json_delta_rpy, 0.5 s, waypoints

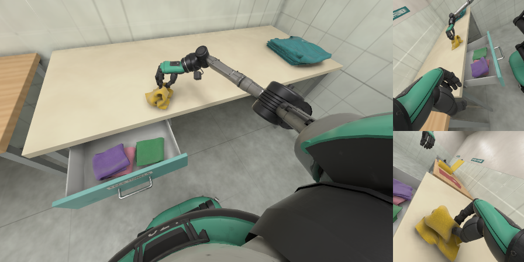R 653 -100 872, 15 43 -89, 30 84 46, 5, tips 14 32 125, 22 51 126, 9 52 128, -13 50 123, -28 49 109. L 418 479 951, 3 -10 -99, -46 88 -10, 35, tips 15 -22 124, 21 -72 125, 4 -72 125, -12 -72 122, -28 -75 109. Base. Head -23 49. Camera 132 -31 1266, 49 -26 -83, -39 -92 6

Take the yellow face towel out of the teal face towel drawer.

{"right": {"position": {"x": 0.0, "y": 0.0, "z": -22.0}, "rotation": {"roll": -8.3, "pitch": 3.0, "yaw": -0.2}, "grip": 0.00, "thumb": {"thumb_x": 5.2, "thumb_y": 38.8, "thumb_z": -17.8}, "index": {"index_x": -3.5, "index_y": -22.5, "index_z": -11.2}, "middle": {"middle_x": -4.2, "middle_y": -14.2, "middle_z": -8.3}, "ring": {"ring_x": 0.8, "ring_y": -2.8, "ring_z": -1.1}, "little": {"little_x": 0.0, "little_y": 0.7, "little_z": 0.0}}, "left": {"position": {"x": -0.3, "y": -0.2, "z": -0.3}, "thumb": {"thumb_x": -0.1, "thumb_y": -0.1, "thumb_z": 0.0}, "middle": {"middle_x": -0.2, "middle_y": -0.6, "middle_z": -0.5}, "ring": {"ring_x": 0.0, "ring_y": 0.1, "ring_z": -0.1}, "little": {"little_x": 0.1, "little_y": 0.0, "little_z": 0.0}}, "base": {"forward": 0.0, "left": -0.3, "turn_left": 0.0}}
